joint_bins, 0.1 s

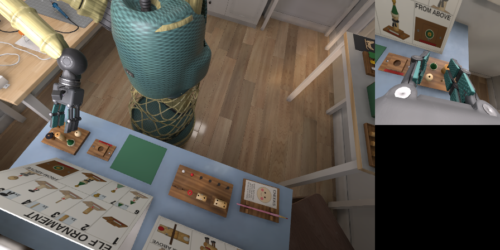R joints 135 24 63 140 60 60 108, 559 71 112, 69 27 -67, 36 -93 0, 47. Torso joints 408. Base. Camera 521 574 734, -39 -24 -89, -65 76 8

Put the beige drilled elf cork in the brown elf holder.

127 132 125 127 124 126 125 78 128 128 128 128
